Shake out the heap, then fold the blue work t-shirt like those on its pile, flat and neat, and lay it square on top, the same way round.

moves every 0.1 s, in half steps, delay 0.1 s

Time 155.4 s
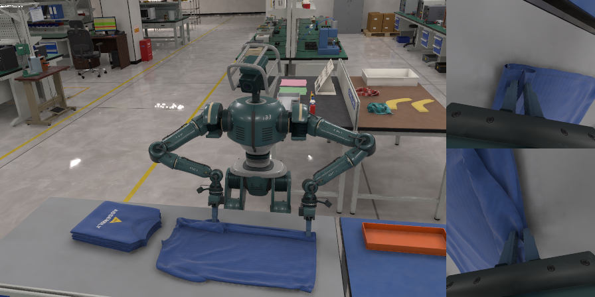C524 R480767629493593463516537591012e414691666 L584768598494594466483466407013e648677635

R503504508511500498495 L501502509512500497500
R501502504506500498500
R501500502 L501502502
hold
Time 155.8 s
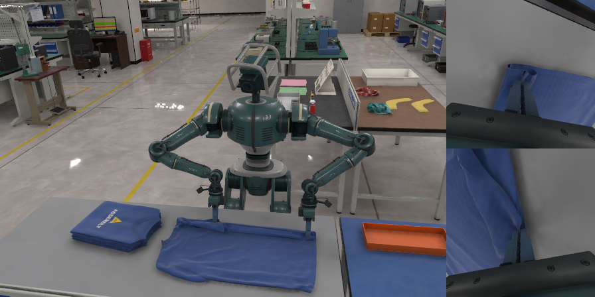C524 R480768630495596471517530594002e415690666 L584768600496597474483474405004e646676633

hold
hold
R498494501 L500498500503500501500
R498488501503500501500 L500496500
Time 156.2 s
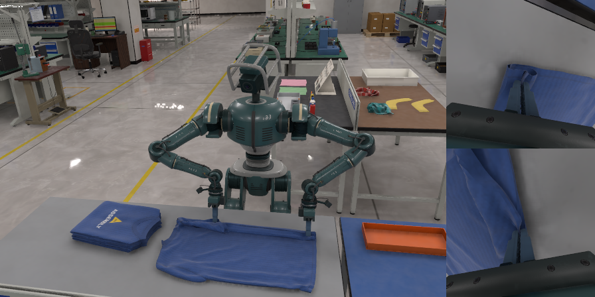C524 R480768630495596471517529594002e414690666 L584768600496597475483474405004e646676633

R497480499506500501500 L500494500504500499500
R496472501507500500500e495478496 L500492500506500498500
R494466502506500498500e493474500 L500488500506498498500
R493462500508500497500e492472503 L500486500509500499500
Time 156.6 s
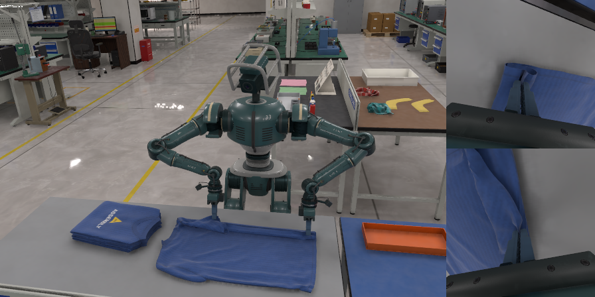C524 R479763630495597475517526595002e414687665 L584767600496598478483478404004e646675633

R492460498511500498500 L502488499509500499500
R489460498511500498500 L501490497509500499500
R488460496512500499500 L501490497511500498500
R487462495513500498500 L502490499512500497500
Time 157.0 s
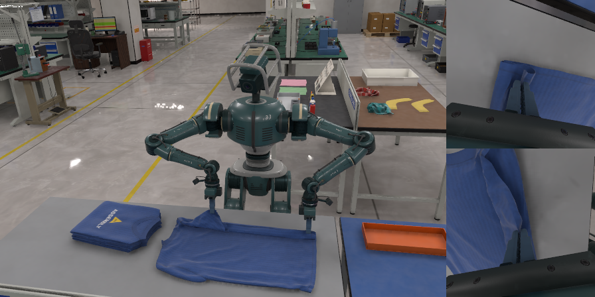C524 R477754630497598482517519597002e411681667 L584764599497599485483485403004e646673632

R483466490513500498500 L502490499513500498500
R481468486513500498500 L498490497512500499500
R480470485512500497500 L499492496511500498500
R479472483512500497500 L501494497511500498500
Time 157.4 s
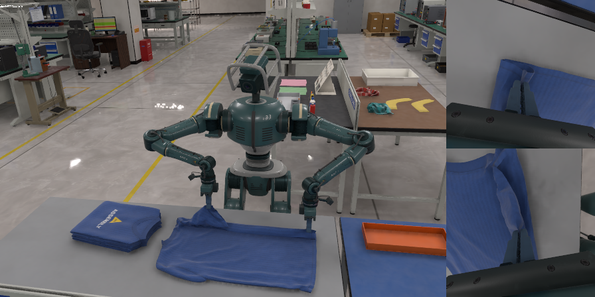C524 R473746627498600491517509598002e410676668 L584762599499600494482494402004e644672631

R478474478513502498500 L501494497511500498500
R477478477513502498500 L499494496511500498500
R476480475511500498500 L500494493511500498500
R476482475511500498500 L501494494511500498500
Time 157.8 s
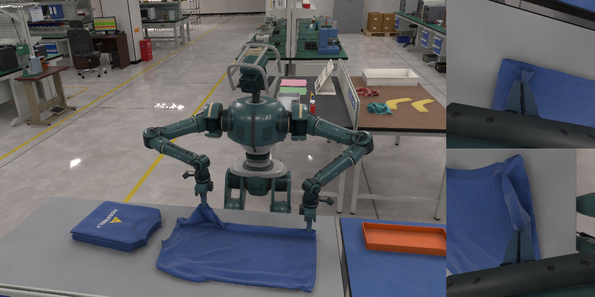C524 R468741623500600501518499598002e410673668 L584761598500600502482502402004e642671629

R479484476511500498500 L499496496508500497500e492492491
R481488479509500499500 L499498496506500498500e492490491
R486492486e504488492 L499498498504500499500
R492496491503500501500e501490497
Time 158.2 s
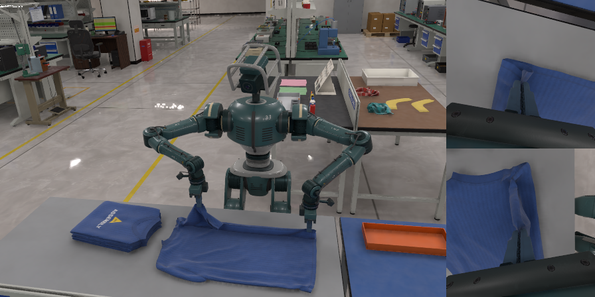C524 R464738618501600508518492598002e410671666 L584760597501600508482508402004e640670626

R497498495 L501500497
R499500498 L502502499502500499500
L500500500
hold
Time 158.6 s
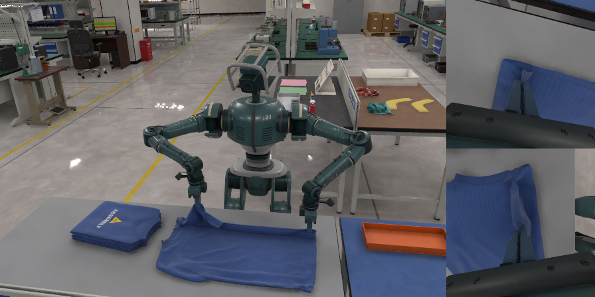C524 R463737617501600508518492598002e411670666 L584760597502600509483509402004e639670626

R500500500502500499500
hold
hold
hold
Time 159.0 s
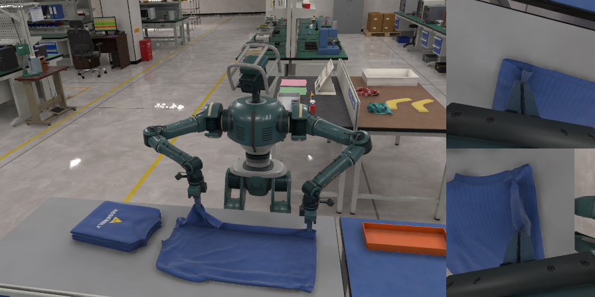C524 R463737617501600509518491598002e411670666 L584760597502600509483509402004e639670626

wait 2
R496502498 L499500498
R492504491502500499500 L501500497503500501500
R487506485504500499500 L499502496507500500500
R485510478504498499500 L498504494509500499500
R482514473506500498500 L498504494511500498500
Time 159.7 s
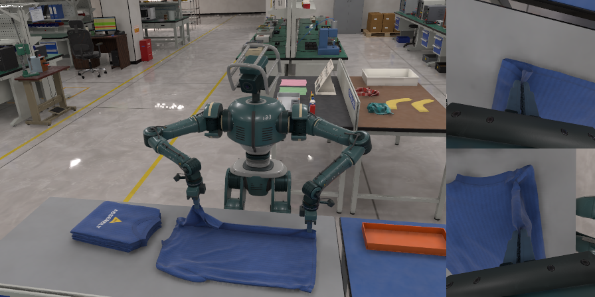C524 R461738615502599511518489598002e411671665 L584760596502599511483512402004e639670625

R481516472506500498500 L500504493511500498500
R480516470506500498500 L499504491511500498500
R480518470506500498500 L499504491511500498500
R480520470508500497500 L499504491511500498500
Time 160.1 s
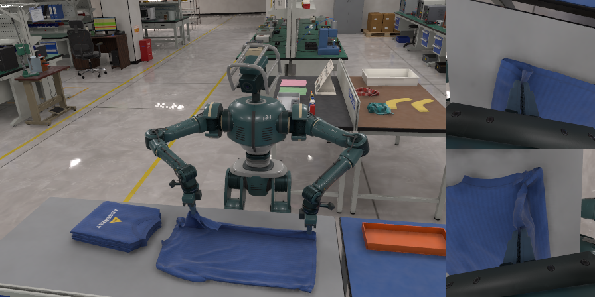C524 R457742609503599515517484597002e414673661 L584761595503598519483520403004e635671623

R481522472508500497500 L500504493513500498500
R483524471507500500500 L500506493513500498500
R484524472507500500500 L500506493512500497500
R484526472506500498500 L497506492512500497500
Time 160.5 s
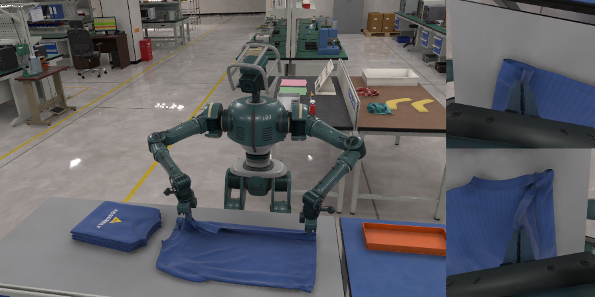C524 R453746602504598521517478596002e418675656 L583762593505596528483529406004e631673620

R485526471 L497506492513500498500
R487528473503500501500 L500506493513500498500
R488530475504500499500 L500506493512500497500
R488532475504500499500 L498508494512500497500
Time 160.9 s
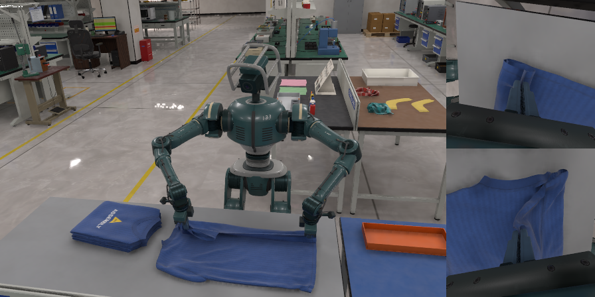C524 R450752596505597525517475595002e423679651 L583763591506592538484538409004e625676617

R488532475503500501500 L499508496512500497500
R489532476503498501500 L499508496512500497500
R490532478503498501500 L499508496513500498500
R492530481503500501500 L499508496512500499500
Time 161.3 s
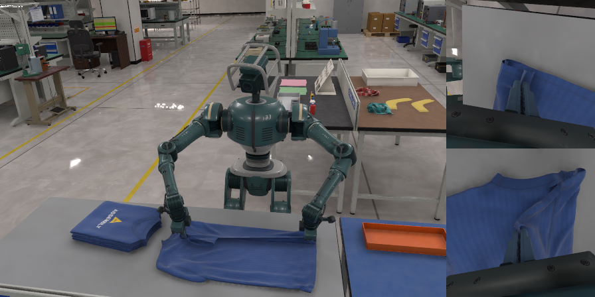C524 R448759591506596528516471594002e431684646 L583765590508588546485547413004e619679615

R494526484503500501500 L499506496509500499500
R495520489503500501500 L499504498506500498500
R497514492 L501502497503500498500
hold
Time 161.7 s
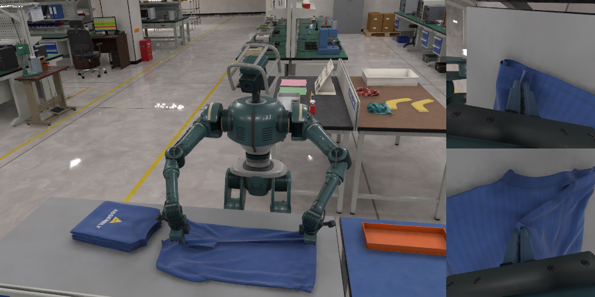C524 R446765587506595531516469594002e439688642 L583767589509584553485554417004e615682613

R499502498
hold
hold
hold
R499492503 L501498502498500501500
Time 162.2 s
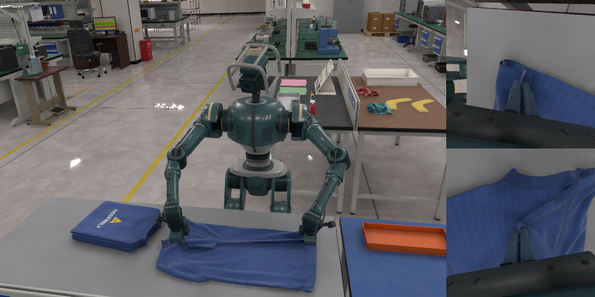C524 R446766587506595531516469594002e440689641 L583767589509584553486554417004e614683613

R502484506498500501500 L501496502496500501500
R502476511e468476514 L501494502494500502500
R505468514497500499500 L501492504491500501500
R507460517496500501500 L502490506489500502500
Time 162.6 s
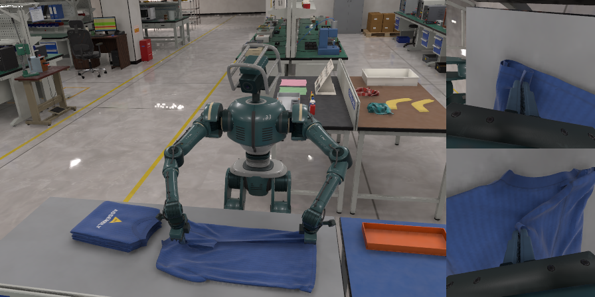C524 R447763588505595529516470594002e436686643 L583766589509586551485552416004e616681614

R507456522496500501500 L502488506489500502500
R508454526496500501500 L500486507487500502500e527474508
R506454527496500501500 L501488509487500502500
R507456529496500501500 L502488511487500502500
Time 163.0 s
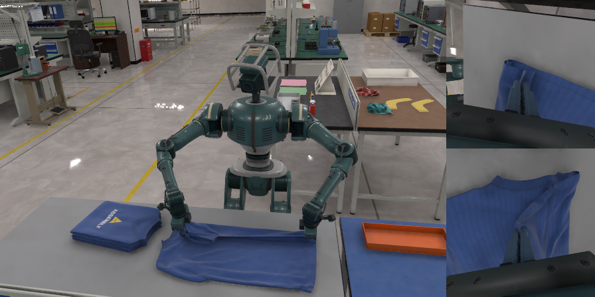C524 R448754592505597525517474595002e426680649 L583763591507590543484544411004e622677616

R508458530496500501500 L502488511487500502500
R508460533497500502500 L502488511487502502500
R507462536496502501500e471474529 L503490512486502505500
R506464537494500502500 L503490515488500503500
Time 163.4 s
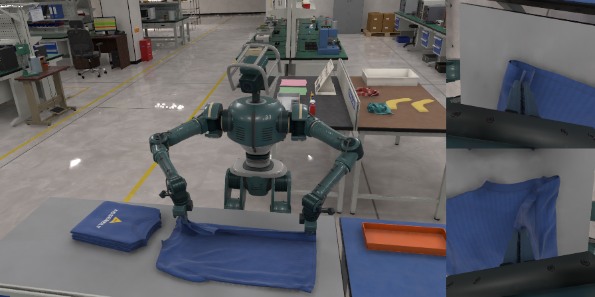C524 R450744599503598521517479596002e418675655 L583761593506594533483534407004e629673619

R506466537494500502500 L503490515489500502500
R507466539494500502500 L503490515489500502500
R507468539494500502500 L503490515489500502500
R508468540494500502500 L504492517489500502500
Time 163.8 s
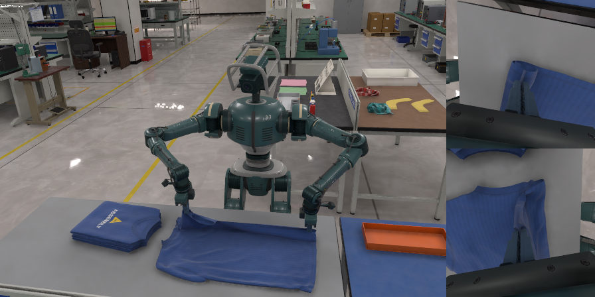C524 R451737607502599516517484597002e412670663 L584758596504597524483525405004e635671622

R508472540494500502500 L504492517491500501500
R507474543493500500500 L504492517491500501500
R509476545493500500500 L505492518489500502500
R510482547494500502500 L505496518488500501500
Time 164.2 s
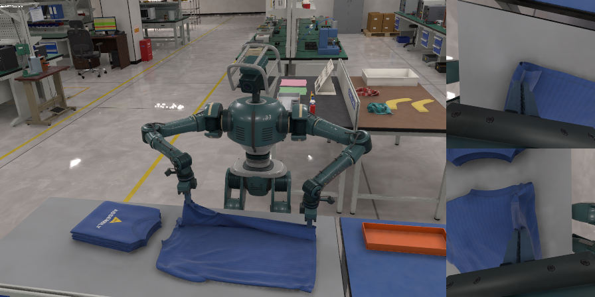C524 R453730616502599510518490598002e407668672 L584756600503599517482517403004e640669626

R508488548494500502500 L503498519488500501500
R508498548494500502500 L503500519489500502500
R509506549496500501500 L505502518489500502500
R509512549496500501500e487500535 L504504517491500501500
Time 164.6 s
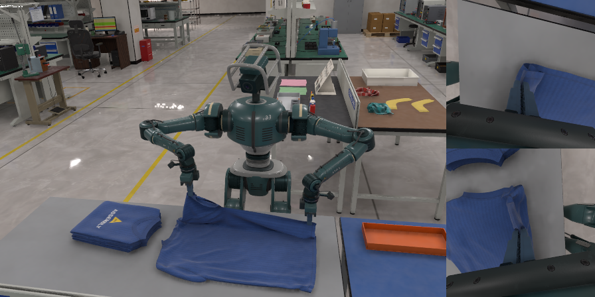C524 R455728627501600505518495598002e404667680 L585756604502600508482508402004e644669631

R510518547496500501500e491500533 L503506515494500502500
R505524533 L502506511
R502528518503500501500 L502508506
R499526491509500499500 L499508496506500498500e489496488
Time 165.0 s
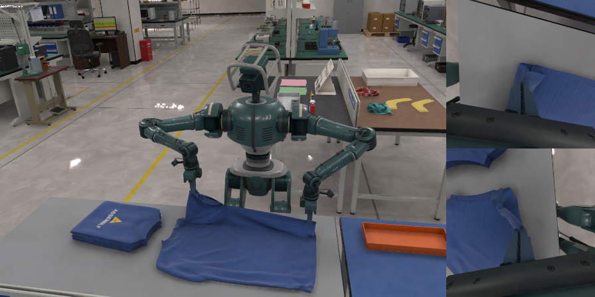C524 R456732636500600501518499598002e401668687 L586757607500600503482503402004e647669633

R493522468511500498500 L498508489512500497500
R491520458511500498500 L496506483515500497500
R491518455509500499500 L497504481513500498500
R492516452509500499500 L497502481512500497500
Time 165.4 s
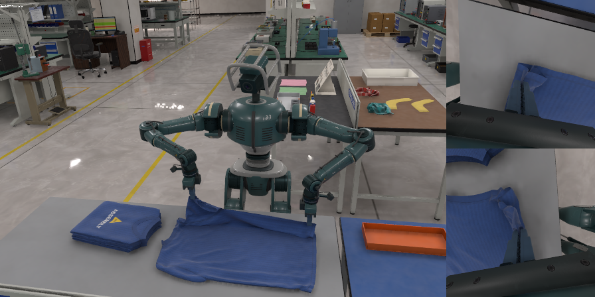C524 R455737631502600509518491598002e403670681 L585758606502599511482511402004e644669630

R491516451509500499500 L496504483512500497500
R490518453508500497500 L495506482511500498500
R491520455508500497500 L497504481511500498500
R491522455509500499500e523502458 L497504481513500498500
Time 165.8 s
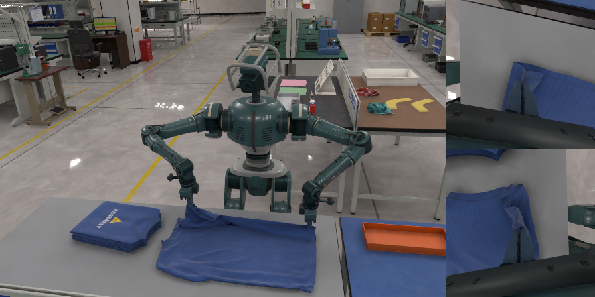C524 R454741621503599516518484597002e407672672 L585759601504598520483520404004e639670625

R491524455509500499500 L498506482513500498500
R491528458509500499500 L498510482513500498500
R493530461509500499500 L496510483515500497500
R494532463507500500500 L496508483515500497500
